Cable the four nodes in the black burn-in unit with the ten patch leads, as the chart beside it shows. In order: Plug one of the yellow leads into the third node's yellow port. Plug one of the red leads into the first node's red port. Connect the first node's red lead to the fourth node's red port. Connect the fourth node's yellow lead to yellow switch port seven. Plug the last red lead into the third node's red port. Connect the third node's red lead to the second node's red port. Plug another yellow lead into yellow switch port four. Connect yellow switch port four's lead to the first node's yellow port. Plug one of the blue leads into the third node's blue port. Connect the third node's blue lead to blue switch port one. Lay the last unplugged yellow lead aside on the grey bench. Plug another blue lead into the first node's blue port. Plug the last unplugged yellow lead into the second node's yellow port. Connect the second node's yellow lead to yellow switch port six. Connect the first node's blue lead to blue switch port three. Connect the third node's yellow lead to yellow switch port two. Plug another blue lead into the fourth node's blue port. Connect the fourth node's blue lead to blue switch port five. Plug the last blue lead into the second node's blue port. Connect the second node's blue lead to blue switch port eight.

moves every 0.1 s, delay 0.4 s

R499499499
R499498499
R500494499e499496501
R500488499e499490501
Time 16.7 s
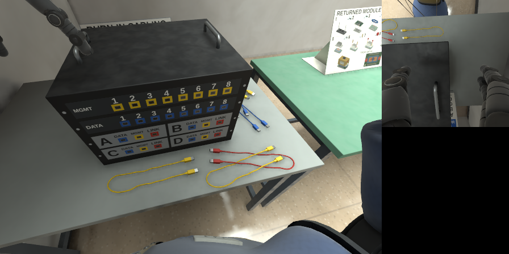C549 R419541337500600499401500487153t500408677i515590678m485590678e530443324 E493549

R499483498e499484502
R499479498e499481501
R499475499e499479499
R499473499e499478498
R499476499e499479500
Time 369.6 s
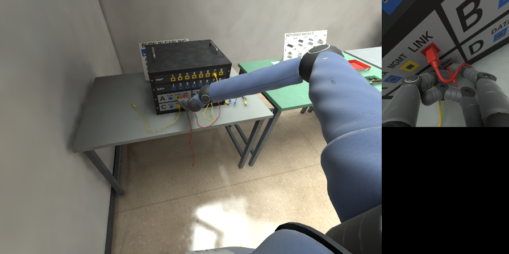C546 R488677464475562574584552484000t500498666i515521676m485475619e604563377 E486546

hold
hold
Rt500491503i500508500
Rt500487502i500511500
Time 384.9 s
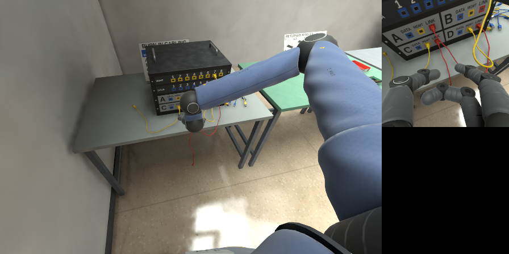C546 R500663414495566575597522487003t500478669i515531678m485475619e597556379 E486546

R508498498488513520500
R514500497486514521500
R518500496485514523500
R520500495486514525500e567510462
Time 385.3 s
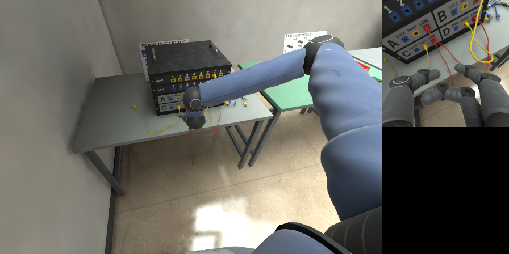C546 R501663415494570571591533475003t500478669i515531678m485475619e602557378 E486546

R523501494488514525500
R525501494488514525500
R529502494487514525500
R532503493487514525500
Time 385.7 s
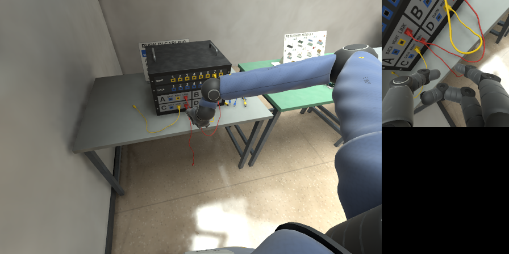C546 R506664414485580558570551449003t500478669i515531678m485475619e621560369 E486546

R536507492486514524500
R535513492486514522500e544506451
R525532495484514519500
R513551498483513515500
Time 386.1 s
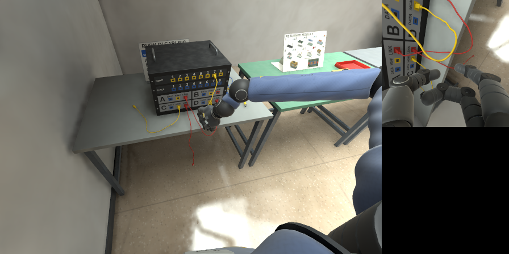C546 R517665412468581549536558427003t500478669i515531678m485475619e645564352 E486546

R504563500483511513500
R501565500484511512500e492527504
R501563499485512512500e489527506
R501563498485512512500e487531506
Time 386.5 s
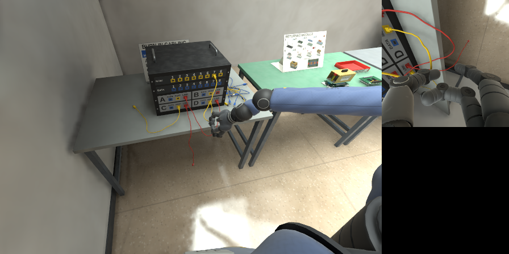C546 R528675410454580539503546411003t500478669i515531678m485475619e661568335 E486546

R502564498485513512500e487534504
R501564499485514512500e485537504
R501564499486515512500e484539502
R501565498486515512500
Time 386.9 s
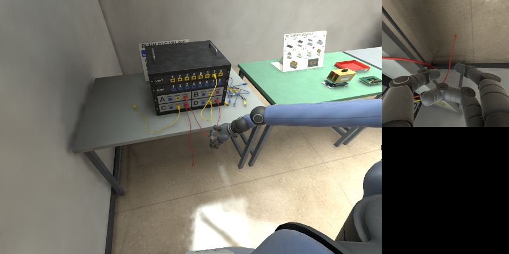C546 R529703410446579529481522404003t500478669i515531678m485475619e658579336 E486546

R501565498487515511500
R501565498488515510500
R501565499489514508500
R500565499490514507500e471549496
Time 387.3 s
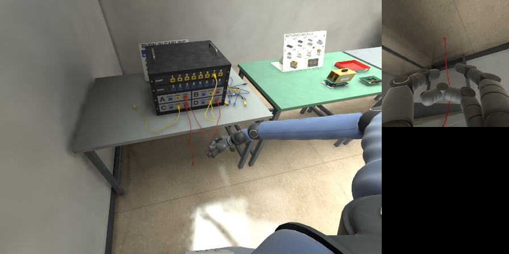C546 R529730410438575523460495408003t500478669i515531678m485475619e652594338 E486546

R496563501491513506500e467548496
R492561503491512505500e461550496
R485555508493509504500e456548498
R480544513497506502500e454541501
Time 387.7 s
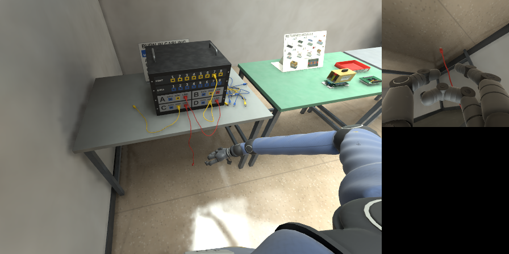C546 R529758410432570522445472421003t500478669i515531678m485475619e642614337 E486546

R479531513499504500500e459530503
R484518511e469519503
R491507506e483510503
hold
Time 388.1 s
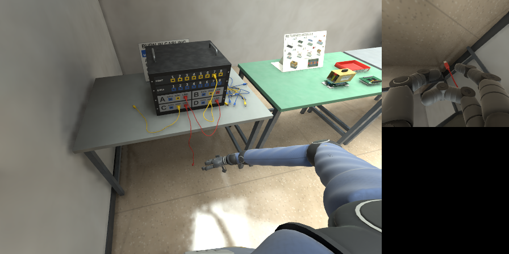C546 R525782413430567524438458434003t500478669i515531678m485475619e627633336 E486546

R499499500
hold
R498499499
R494502497500503500500
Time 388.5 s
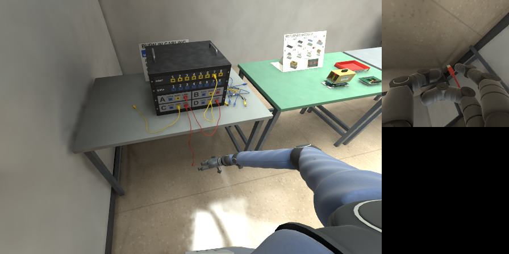C546 R520790417431567525436458435003t500478669i515531678m485475619e615642337 E486546

R488505496500507501500
R481507498500508501500
R478506503500508500500
R479503508
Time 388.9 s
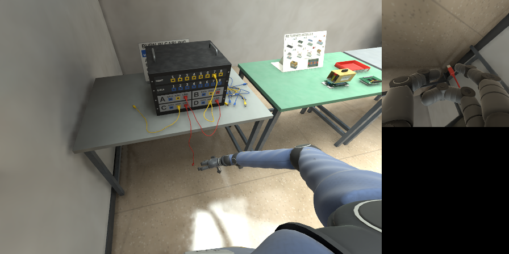C546 R519790417431568526436459436003t500478669i515531678m485475619e615642337 E486546

R486500510
R493498507
hold
hold
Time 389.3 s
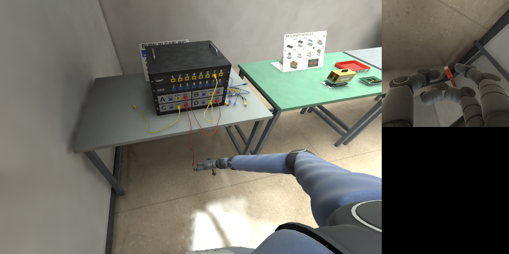C546 R511793418433567532429457443003t500478669i515531678m485475619e611647335 E486546

R500498499
hold
hold
R500499500
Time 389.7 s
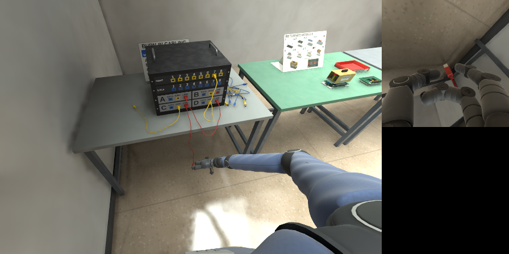C546 R509794420434567533429458444003t500478669i515531678m485475619e607648336 E486546

R500498501
hold
R500498500
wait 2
R497499502504500504500
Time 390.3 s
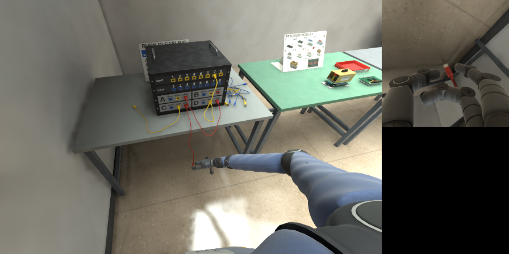C546 R509794420434567533429458443003t500478669i515531678m485475619e607648336 E486546

R494499504508500507500
R493499504509501508500
R494498505509501508500
R496499502506500506500
hold
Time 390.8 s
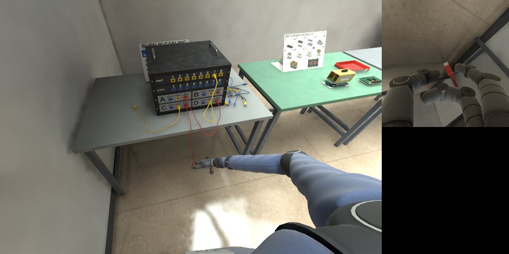C546 R508794421431564535431457442003t500478669i515531678m485475619e606649335 E486546

hold
hold
Rt500513499i500490500
Rt500517498i500481494
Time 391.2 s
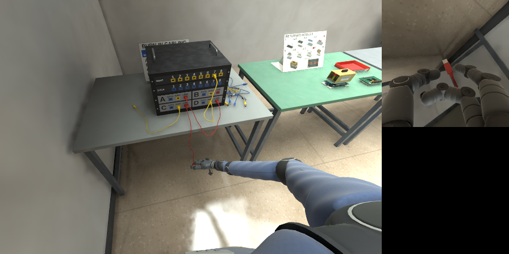C546 R506793423426554540435457438003t500478669i515531678m485475619e602656330 E486546

Rt500517498i500481494
Rt500512498i500482493
Rt500517492i500482492
Rt500522489
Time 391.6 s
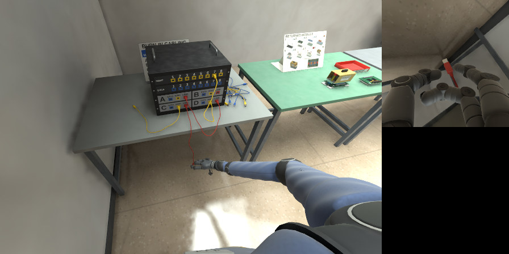C546 R506793423426553541435457438000t500480669i515529678m485475619e602656330 E486546

hold
Rt500521488
Rt500520489
Rt500518490
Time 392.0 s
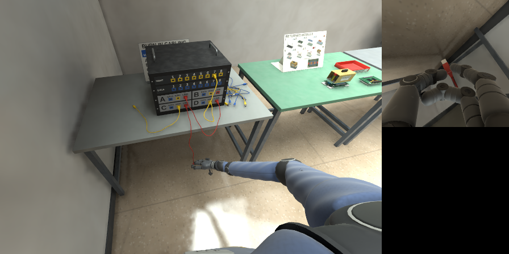C546 R506793423426553541435457438000t500493669i515520676m485475619e602656330 E486546

hold
hold
R502493491
R504487481
R507478470e537484494
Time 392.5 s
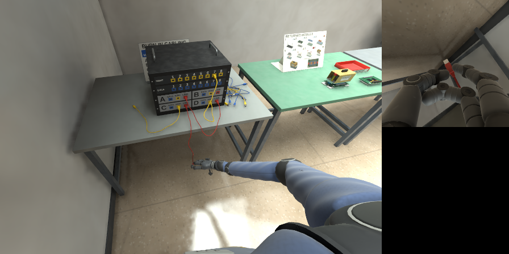C546 R506793423426553541435457438000t500498670i515524676m485475619e602656330 E486546

R508470465501498499500
R508461467502497498500
R507455470503495498500
R504449477504493498500
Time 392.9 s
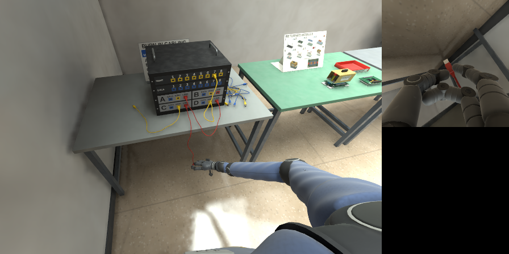C546 R507791419426553541434457438000t500498670i515524677m485476619e608655328 E486546

R502447485504491497500
R501445493504490496500e527460512
R500444498505490495500e524459513
R499442501507489495500e522459512
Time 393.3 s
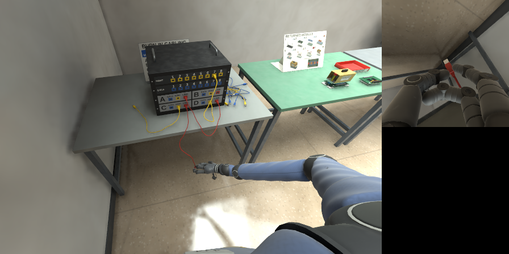C546 R510776405427555540435461435000t500498670i515524677m485476619e627643326 E486546

R499443500507488494500
R499442501508487492500
R498443501509486490500
R498441501511486489500e514459510
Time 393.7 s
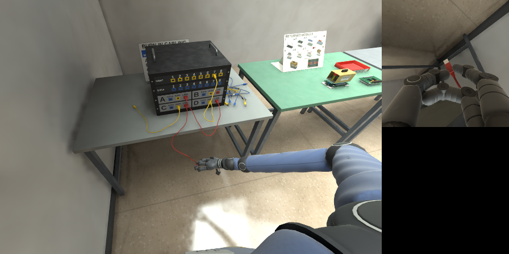C546 R511754401426557535441469425000t500498670i515524677m485476619e641626330 E486546

R498443501513485488500e512460509
R499443501515484488500e511464506
R498443500516484488500e511465504
R499443500516484489500e509468503
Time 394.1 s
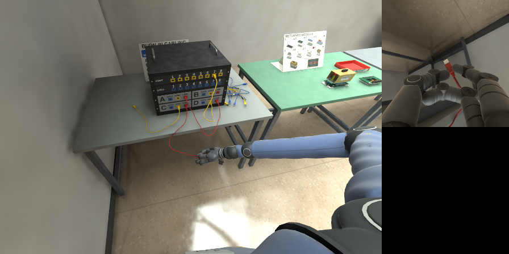C546 R511730401427562530453486413000t500499670i515524677m485476620e649609333 E486546

R498442501516484488500e509469502
R498442501516484488500e508469502
R498443500517484488500e506470502
R498443500518485488500
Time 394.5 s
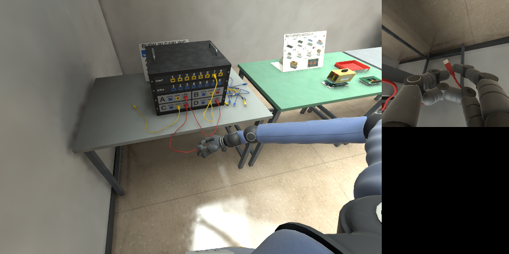C546 R511707401432568529472512405000t500499670i515525677m485476620e655593335 E486546

R497444500518485488500
R498446500519486489500
R499446501520486490500
R503450502520486490500e509480492
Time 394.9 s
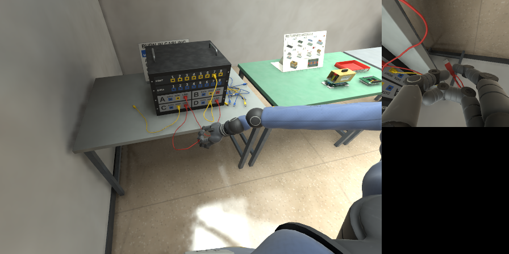C546 R511684401437571531498538408000t500499670i515525677m485476620e658580335 E486546

R511456505520487489500e512480488
R524473512518491486500
R537487519516494482500
R544496523514495479500
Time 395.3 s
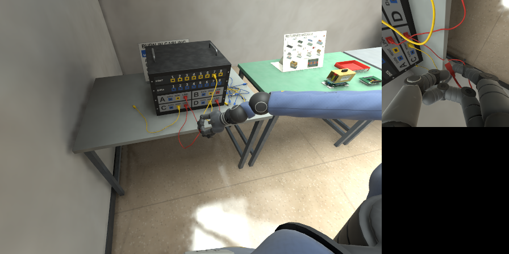C546 R511661401441571538523560424000t500499670i515525677m485476620e661571334 E486546

R545497523513496478500
R544498523512496477500
R543498522511496476500e501491499
R540498521509495475500e498492504
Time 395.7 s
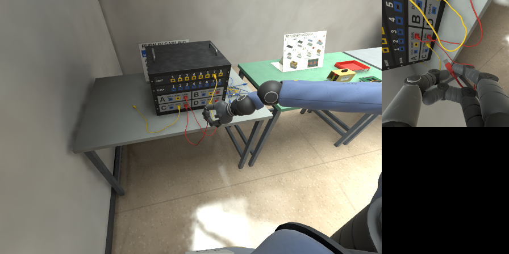C546 R521649407449571549547571447000t500499670i515525677m485476620e666565329 E486546

R536499519508495475500e494494507
R529505517507495475500e490497514
R519509518506495477500
R505512529503497485500
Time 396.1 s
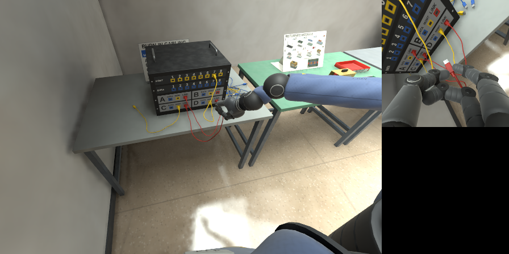C546 R540649417469574559572559464000t500499670i515525677m485476620e668561327 E486546

R492511542501500494500
R488512547
R488511544
R490508536e481503519
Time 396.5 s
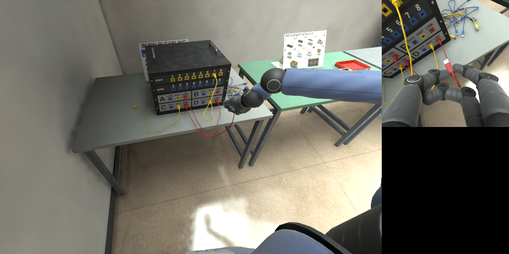C546 R554650425489575566591534477000t500499670i515525677m485476620e664559332 E486546

R491505528e484502515
R492504525
R493505524
R492505525
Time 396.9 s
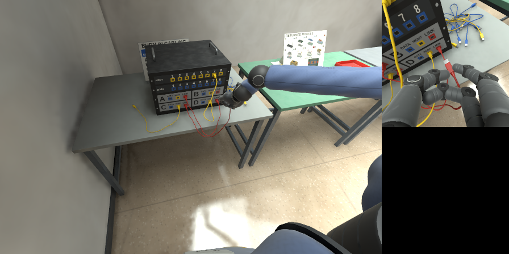C546 R551656444493575566593529477000t500499670i515525677m485476620e655561343 E486546

R492505524500500500500
R493505522
R495503518
R496500510
